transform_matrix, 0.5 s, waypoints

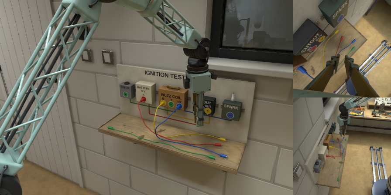R 770 -348 168, 5 -5 -100, -82 -57 -1, 23. Camera -186 -646 706, 79 47 -39, 50 -86 -3
matrix: 0.567 -0.822 0.051 0.770 -0.820 -0.569 -0.054 -0.348 0.073 -0.012 -0.997 0.168; gripper: 0.023

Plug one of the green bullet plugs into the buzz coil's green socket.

matrix: -0.017 -1.000 0.002 0.739 -0.996 0.017 -0.084 -0.416 0.084 -0.003 -0.996 0.055
